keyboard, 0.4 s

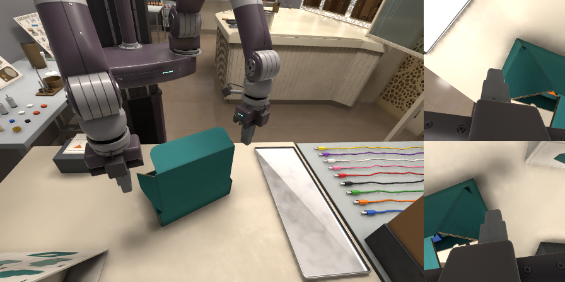R -175 376 280, -1 100 1, -93 0 -36, 0. L 127 374 463, 1 100 0, -75 1 -66, 0. Base. Camera 581, 4 64 77, 100 -6 0

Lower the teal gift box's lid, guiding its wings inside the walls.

R> d1 f1 s1
